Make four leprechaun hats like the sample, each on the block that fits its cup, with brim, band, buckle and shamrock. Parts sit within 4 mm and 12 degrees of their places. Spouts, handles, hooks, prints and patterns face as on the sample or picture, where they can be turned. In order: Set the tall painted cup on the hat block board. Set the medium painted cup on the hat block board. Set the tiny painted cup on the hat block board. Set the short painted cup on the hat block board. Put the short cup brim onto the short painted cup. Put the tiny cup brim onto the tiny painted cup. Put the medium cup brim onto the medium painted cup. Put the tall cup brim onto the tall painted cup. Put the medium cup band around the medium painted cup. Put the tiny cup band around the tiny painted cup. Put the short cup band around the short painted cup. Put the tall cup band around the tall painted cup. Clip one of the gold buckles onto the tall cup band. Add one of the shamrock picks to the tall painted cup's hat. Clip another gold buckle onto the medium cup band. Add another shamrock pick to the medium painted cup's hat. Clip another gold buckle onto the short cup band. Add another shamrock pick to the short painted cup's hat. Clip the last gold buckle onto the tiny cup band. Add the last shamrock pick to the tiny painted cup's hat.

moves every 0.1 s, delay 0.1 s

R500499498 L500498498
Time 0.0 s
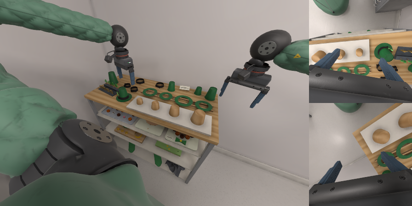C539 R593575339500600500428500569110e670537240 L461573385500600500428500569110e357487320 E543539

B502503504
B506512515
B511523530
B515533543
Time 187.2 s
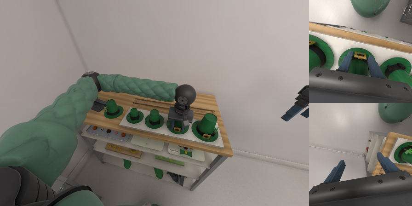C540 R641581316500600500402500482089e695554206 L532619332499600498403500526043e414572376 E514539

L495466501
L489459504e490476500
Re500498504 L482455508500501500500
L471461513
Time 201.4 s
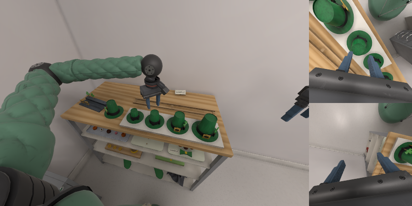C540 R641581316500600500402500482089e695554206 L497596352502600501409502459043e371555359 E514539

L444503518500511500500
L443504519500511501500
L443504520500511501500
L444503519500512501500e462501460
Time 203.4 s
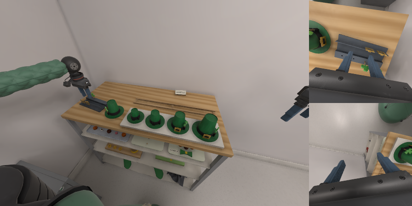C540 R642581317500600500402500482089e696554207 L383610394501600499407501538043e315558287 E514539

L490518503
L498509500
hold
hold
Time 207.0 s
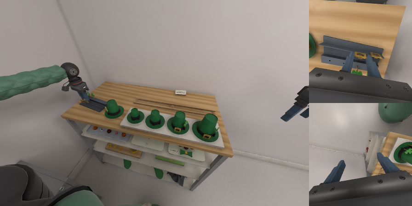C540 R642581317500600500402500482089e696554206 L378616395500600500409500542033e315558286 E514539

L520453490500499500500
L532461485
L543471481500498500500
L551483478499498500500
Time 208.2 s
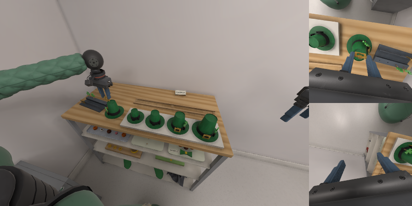C540 R642582317500600500402500482089e696555206 L432597372499600499406499535033e323557308 E514539

L554498476500498500500e527500544
L553499476499498499500e530500545
L553500476499498499500e534501546
L553501476500498500500e538502548
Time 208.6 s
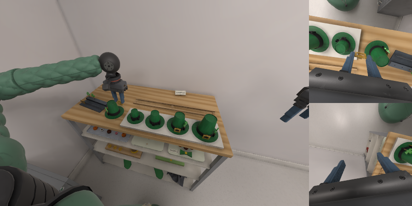C540 R642582317500600500402500482089e696555206 L454597362499600498405499532033e333558324 E514539

L552502477500498500500e541502547
L552505476499498499500e544502546
L552507476499498499500e547503544
L551511477499498499500e551504542
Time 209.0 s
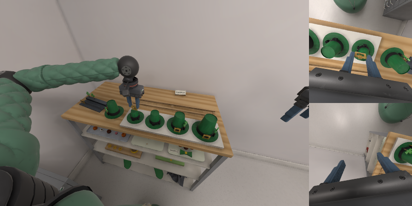C540 R642582317500600500402500482089e695555206 L474598353498600498404499530033e350557343 E514539

L548514479500498500500
L540520481500498500500
L531523485500498499500
L518523490
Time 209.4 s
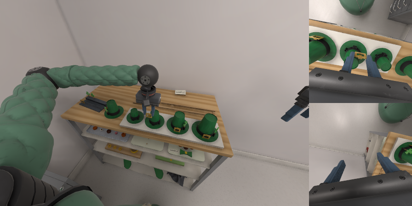C540 R641581317500600500402500482089e695555206 L495605344498600497404499526033e370559359 E514539

L507518495
L501510498
hold
hold
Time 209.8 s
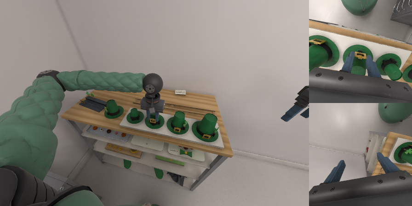C540 R641581316500600500402500482089e695555206 L499612342499600497403500526033e375564361 E514539

hold
hold
hold
L498500500
L497500500
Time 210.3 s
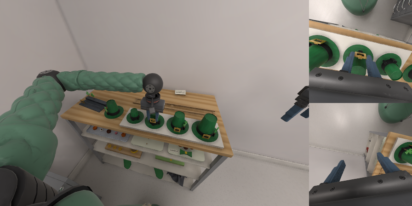C540 R641581317500600500402500482089e695555206 L499612342499600497403500526033e375564362 E514539

hold
hold
hold
L499505500
L499510501
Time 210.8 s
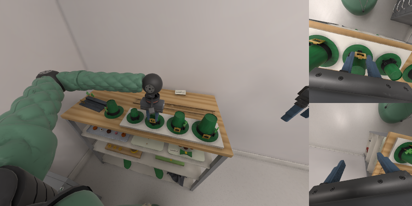C540 R641581316500600500402500482089e695555206 L499612342499600497403500526033e375564361 E514539

L499513501
L499513500
L499511499
L498509499
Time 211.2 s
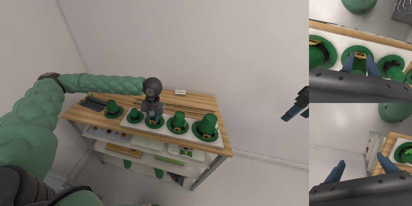C540 R641581317500600500402500482089e695555206 L499617343499600497403500526033e375567361 E514539

L498507499
L499505500
hold
hold
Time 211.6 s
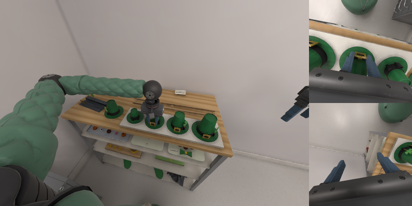C540 R641581317500600500402500482089e695555206 L499620343499600497403500526033e374569361 E514539

L498500499
hold
hold
L499500499500500500510
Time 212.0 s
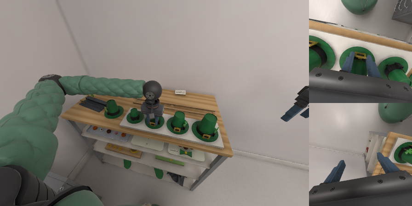C540 R641581317500600500402500482089e695555206 L499621343499600497403500526033e374569361 E514539

hold
hold
hold
hold
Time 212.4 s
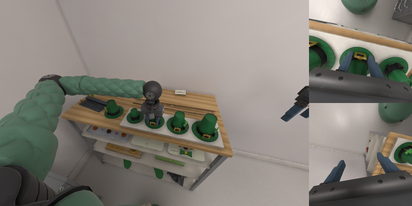C540 R641581317500600500402500482089e695555206 L499621343499600497403500526043e374569361 E514539

hold
hold
L499492499
L498484500
L496473501e499483501
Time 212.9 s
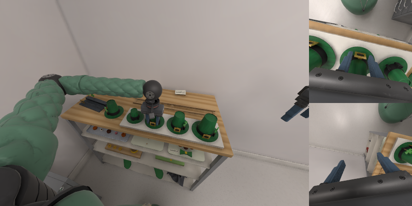C540 R641581316500600500402500482089e695555206 L499619343499600497403500526043e374569361 E514539

Re500497505 L491465503500501500500e495480498
L482460509e484479491
L471462515500501500500
L459474521500501500500
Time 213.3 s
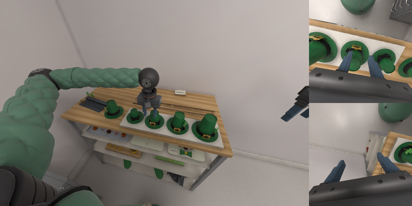C540 R641582316500600500402500482089e695554206 L494605346499600498404500527043e370561359 E514539

L452483526500502500500
L449493529499502500500
L448499529499502500500
L448502529500502500500
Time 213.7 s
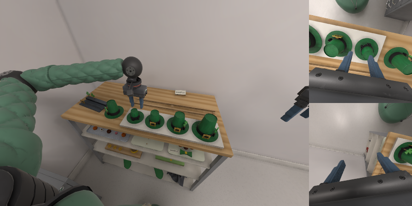C540 R641581317500600500402500482089e695554206 L475600357499600496404500529043e353558346 E514539

L449502528501502501500e468499466
L448501528500502501500
L447501529500502500500
L448502529500502500500
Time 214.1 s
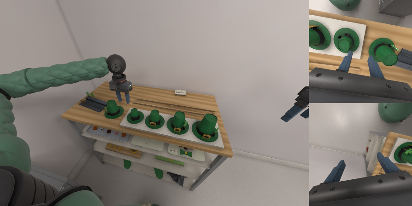C540 R642582317500600500402500482089e695554206 L454601369499600496405500532043e338558330 E514539

L448502529500503501500
L449502528
L448502528500502500500
L449501528500502500500
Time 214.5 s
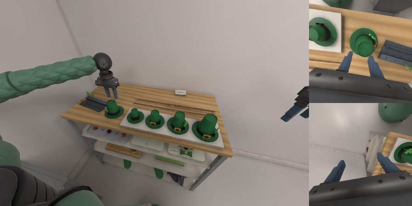C540 R642582317500600500402500482089e696554206 L433602382499600496406500535043e329559317 E514539

L448502528501502500500e489497483
L450503528501502501500
L450503528500502501500
L450504528500502501500
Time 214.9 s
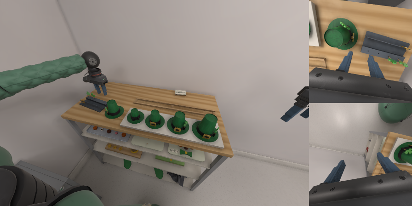C540 R642581317500600500402500482089e696554206 L411603394499600496408500538043e323558308 E514539

L450505528500502500500
L452508526500502500500
L455510524500502501500
L469510517
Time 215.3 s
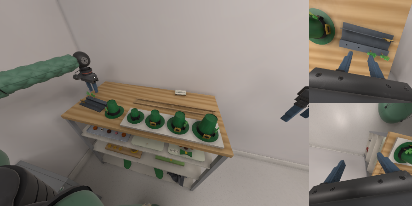C540 R642581317500600500402500482089e696554206 L391607406499600495409501541043e321559303 E514539

L483509510
L494505504
hold
hold
